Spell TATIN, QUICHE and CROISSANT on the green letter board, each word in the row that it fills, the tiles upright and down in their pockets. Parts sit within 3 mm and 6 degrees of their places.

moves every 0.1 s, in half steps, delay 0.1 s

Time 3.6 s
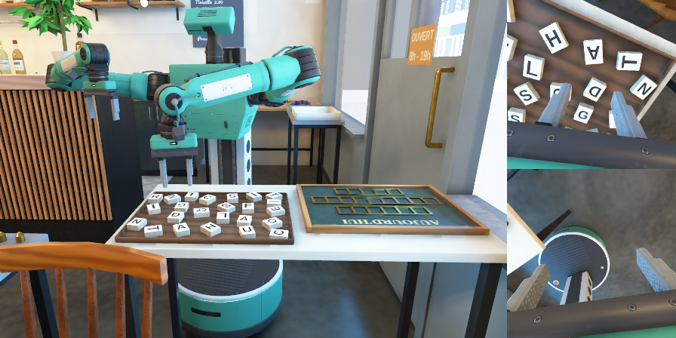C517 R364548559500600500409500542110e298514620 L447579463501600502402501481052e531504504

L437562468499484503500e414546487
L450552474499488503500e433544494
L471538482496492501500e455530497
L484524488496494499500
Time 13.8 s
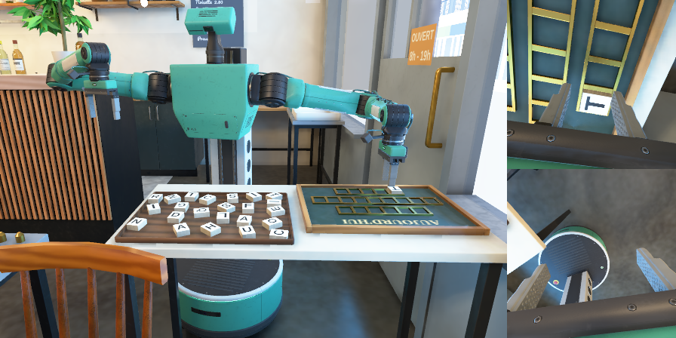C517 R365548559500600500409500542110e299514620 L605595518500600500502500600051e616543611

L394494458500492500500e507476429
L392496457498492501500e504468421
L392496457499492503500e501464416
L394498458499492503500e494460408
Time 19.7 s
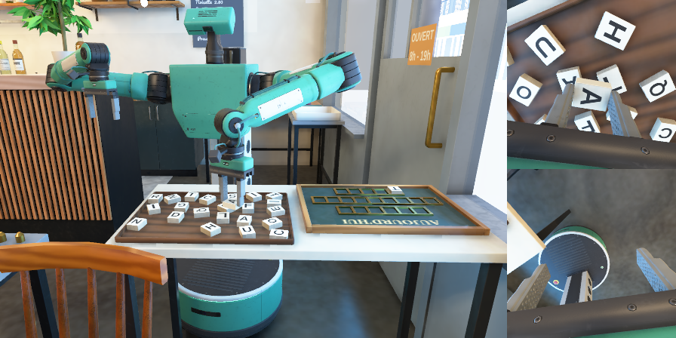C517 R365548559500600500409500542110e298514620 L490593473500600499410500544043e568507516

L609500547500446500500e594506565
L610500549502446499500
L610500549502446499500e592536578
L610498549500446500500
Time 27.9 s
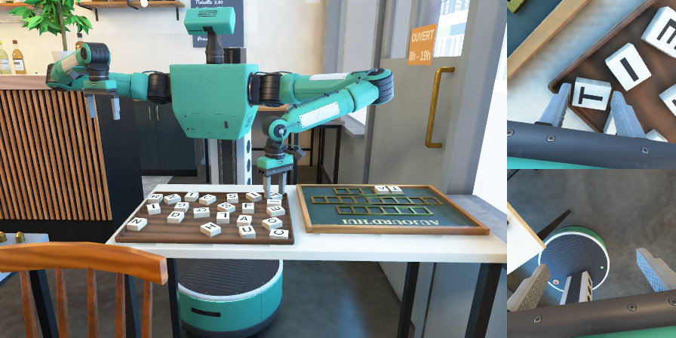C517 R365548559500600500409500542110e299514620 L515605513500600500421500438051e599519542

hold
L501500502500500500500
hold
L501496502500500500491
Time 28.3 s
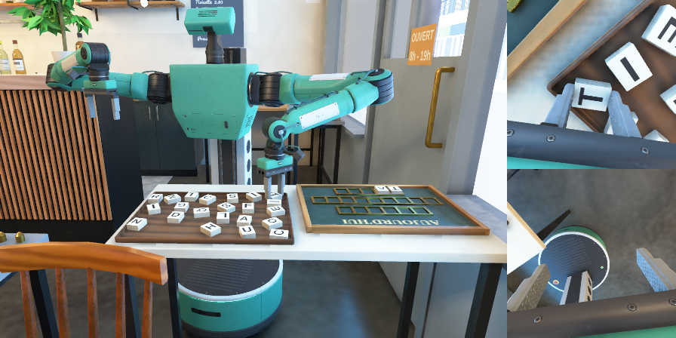C517 R365548559500600500409500542110e299514620 L515605513500600500421499439043e599520542

L501480502
L503464501
L507462502500506500500
L516466503499514498500
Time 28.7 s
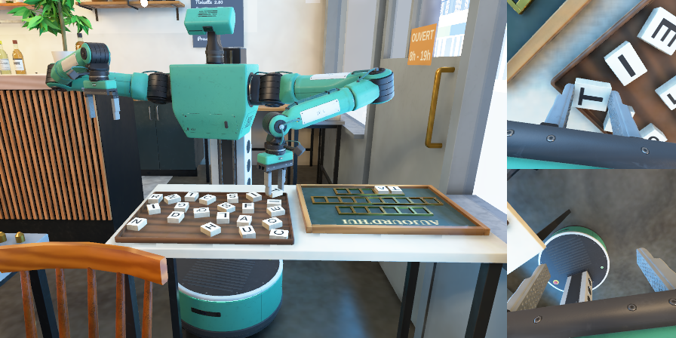C517 R365548559500600500409500542110e299514620 L515600513499600500420499439043e600519543

L529470505499524498500
L545476509500536500500
L560484510500548500500
L569490512500556500500
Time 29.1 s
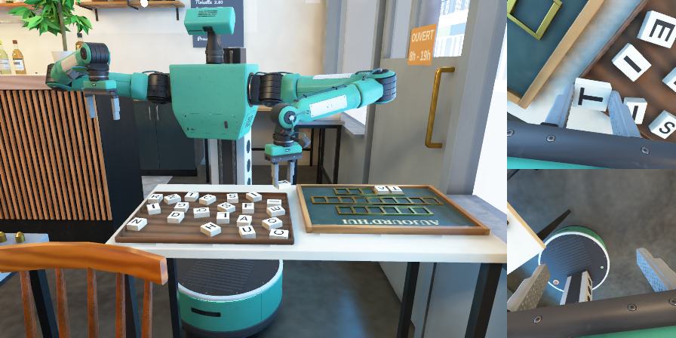C517 R365548559500600500409500542110e298514620 L525594514499600499407499464043e607522556

L573494510499560498500
L573498510499560498500
L571498511501560497500
L571498511501560497500
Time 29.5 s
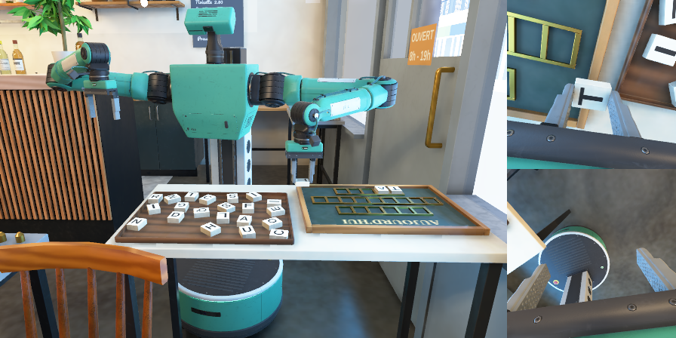C517 R365548559500600500409500542110e299514620 L539593516499600500400499504043e613527569

L571498511499560498500e514532571
L573500512499560498500e509538568
L571500511499560498500
L571498511499560498500
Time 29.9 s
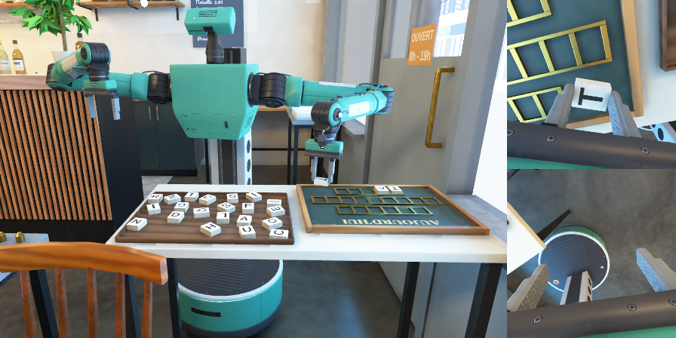C517 R365548559500600500409500542110e299514620 L555593518499600500413499548043e617534586

L573498510499560498500
L571498513499560498500
L571498513499560498500e497520549
L571500511499560498500e497516543
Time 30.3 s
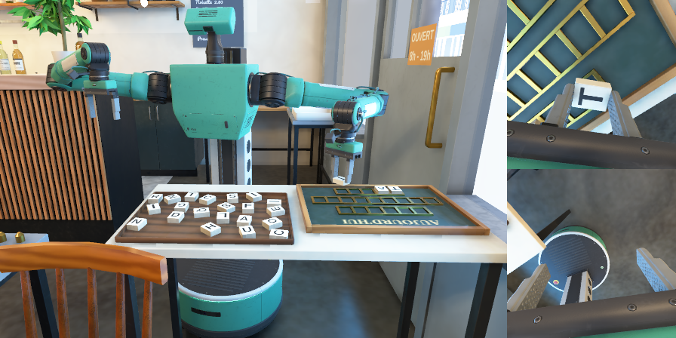C517 R365548559500600500409500542110e299514620 L571593520499600500444500583043e617539600

L571504511500560500500e495512537
L569508512502558499500e496510535
L560512510499550498500e496506527
L547516508499540498500
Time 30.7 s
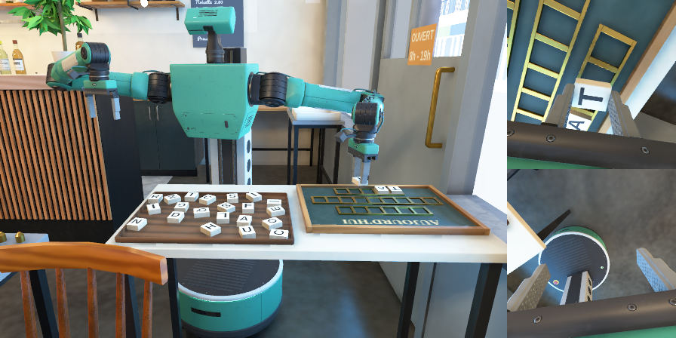C517 R365548559500600500409500542110e299514620 L588595522499600501489499599043e616543611

L529514505499528498500
L518510505499516498500
L508504504
L503500501500502500500
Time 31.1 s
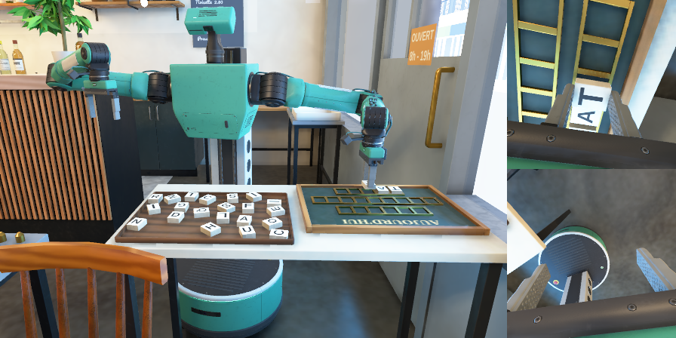C517 R365548559500600500409500542110e299514620 L593598523500600501503499600043e616542612

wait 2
L499498503
hold
L497498503
hold
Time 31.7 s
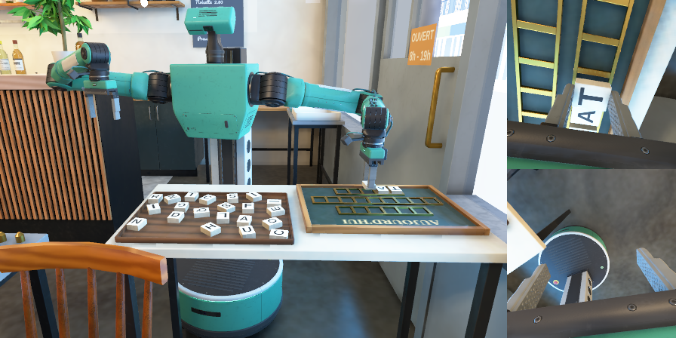C517 R365548559500600500409500542110e298514620 L593598523500600501504499600043e616542612

hold
hold
L501504502
L501510502
L501514502
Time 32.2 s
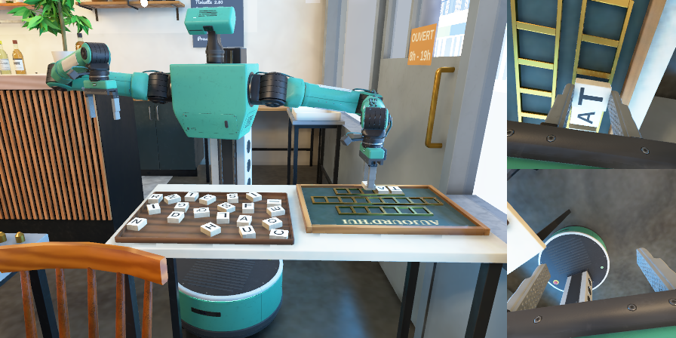C517 R365548559500600500409500542110e298514620 L593599523500600501504499600043e616542612

L501514502
L501512502
L499510503
L499506503
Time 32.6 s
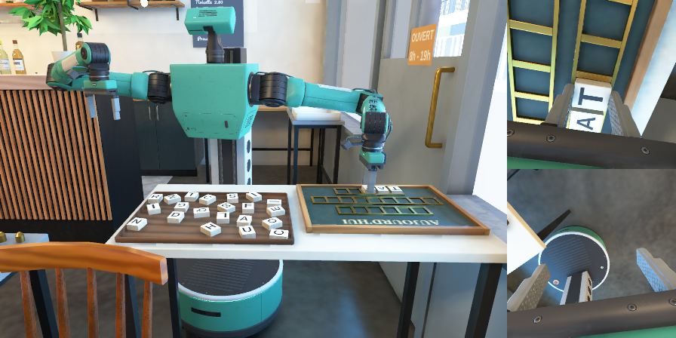C517 R365548559500600500409500542110e298514620 L593602523500600501504499600043e616541612

hold
hold
L501498502
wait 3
L499498503500500500510
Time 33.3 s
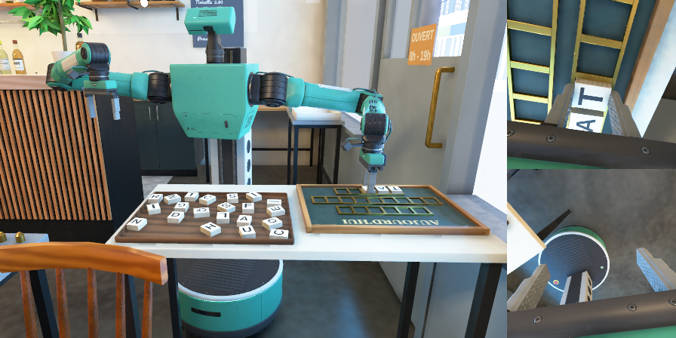C517 R365548559500600500409500542110e299514620 L593603523500600501504499600043e616541612

L499498503500500500508
hold
hold
L500494500
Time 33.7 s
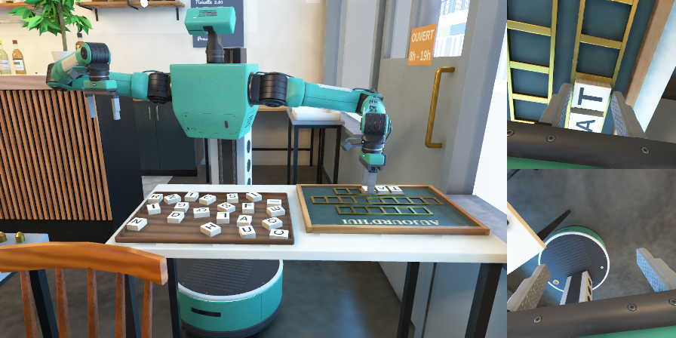C517 R365548559500600500409500542110e298514620 L593603523500600501504499600051e616541612

L500480500
L494470502
L485470500
L470476497500498500500
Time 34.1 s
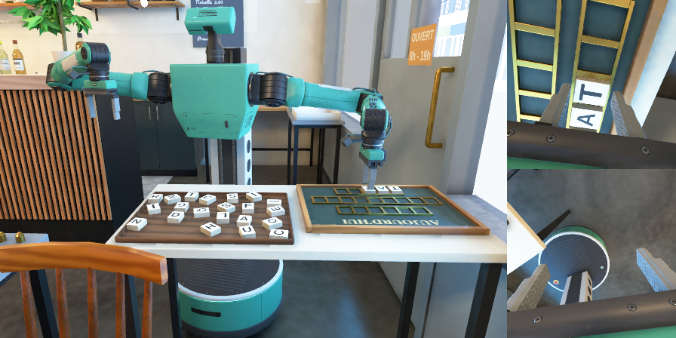C517 R365548559500600500409500542110e298513620 L592599523500600501504499600051e616541612

L446480490498496501500e503496470
L424484484498494501500e505492456
L404488482500492500500e505486436
L393492480500492500500e504474419
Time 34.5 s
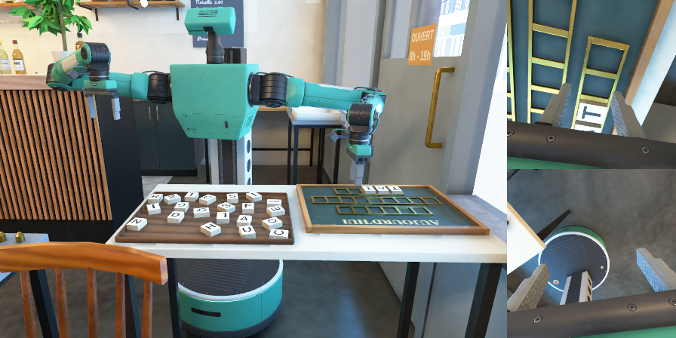C517 R365548559500600500409500542110e299514620 L578595520500600500500500600051e617540606

L390496478500492500500e500470408
L389498481500492500500
L388496479499492503500
L389498481501492502500
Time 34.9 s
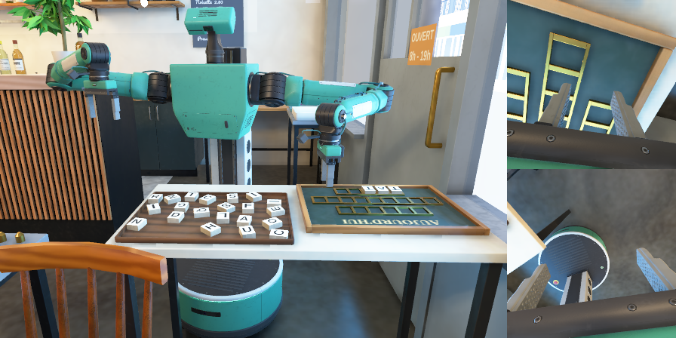C517 R365548559500600500409500542110e298514620 L551594514500600500493500600051e616531580

L389498481501492502500
L388498479499492503500
L388496477498490501500e447454378
L388498479500490500500e434454378
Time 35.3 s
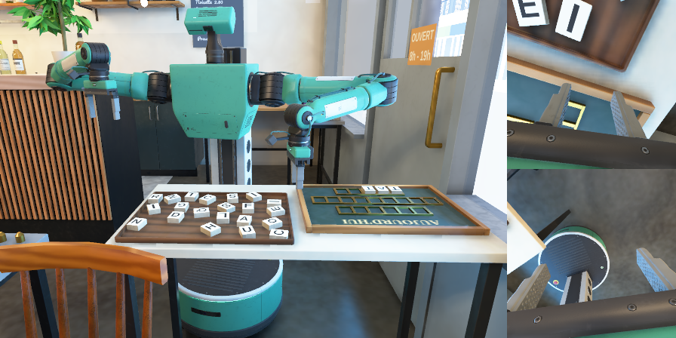C517 R365548559500600500409500542110e299514620 L529595511500600500487500599051e610524561

L388498479501492502500e426462387
L388498479499492503500e416470394
L388496479499492503500e412474402
L388496479501492502500e404480409
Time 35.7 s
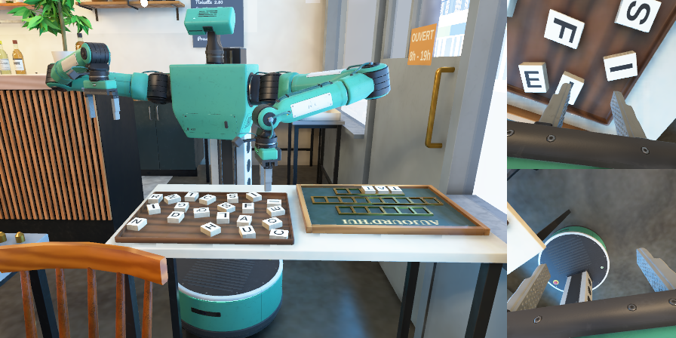C517 R365548559500600500409500542110e299514620 L504595506500600500480500598051e593515535

L391498480501492502500e403486420
L391498480498492501500e397490428
L390498478498492501500e395494435
L391498480501492502500e396496445
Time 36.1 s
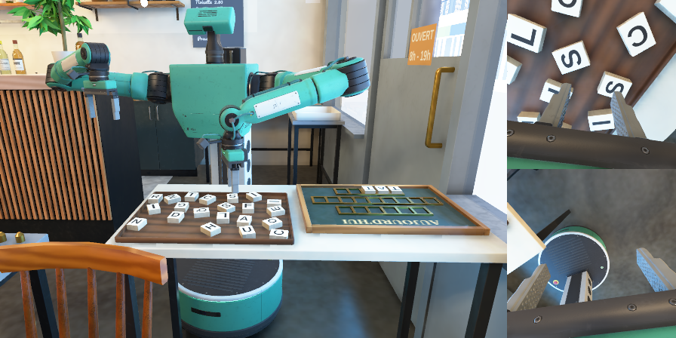C517 R365548559500600500409500542110e298514620 L480594501501600500474500596051e570511516

L390498478501492502500
L393498480499492503500
L391498480499492503500
L393500480498492501500e391506474
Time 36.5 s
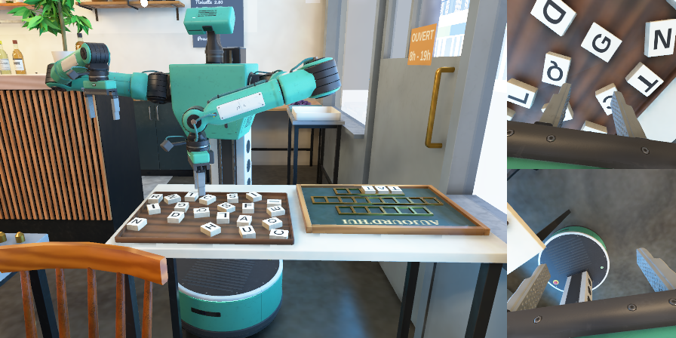C517 R365548559500600500409500542110e298513620 L455594497500600501467499594051e546511506

L392504478498492501500e391508480
L397506480499492503500e397514487
L417512484501492502500e416518493
L439514486498494501500
